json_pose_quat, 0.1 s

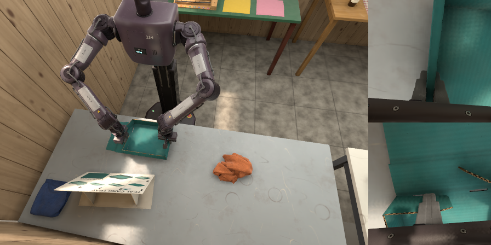R 490 -134 48, -1 0 -100, -100 1 1, 0. L 448 142 27, 0 0 -100, 0 -100 0, 9. Base. Camera 924 356 1231, -46 -10 -88, -17 99 -3
{"right": {"position": [0.490, -0.134, 0.048], "rotation": [0.000, 0.704, -0.710, -0.004], "gripper": 0.000}, "left": {"position": [0.448, 0.142, 0.027], "rotation": [0.001, -1.000, -0.002, -0.001], "gripper": 0.009}, "base": [0.000, 0.000, 0.000]}

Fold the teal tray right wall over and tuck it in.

{"right": {"position": [0.490, -0.113, 0.048]}, "left": {"position": [0.448, 0.142, 0.026], "rotation": [0.002, -1.000, -0.001, 0.000], "gripper": 0.000}}
